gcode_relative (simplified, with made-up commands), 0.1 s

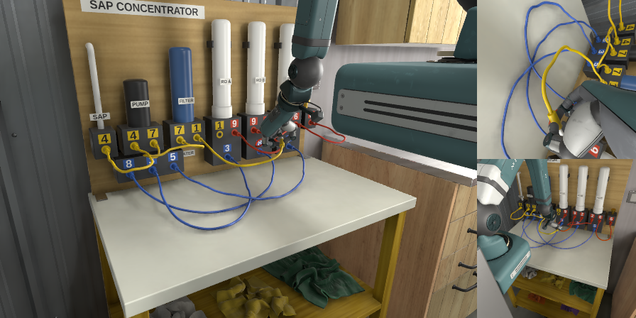R 537 -61 163, 31 -61 -73, 56 74 -38, 2, tips 18 35 107, 18 58 108, 6 45 63. Camera -136 478 404, 82 -48 -32, -51 -86 1

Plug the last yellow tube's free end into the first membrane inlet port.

G91 G1 X14.0 Y9.0 Z3.2 A-1.4 B1.2 C3.1 S0.0
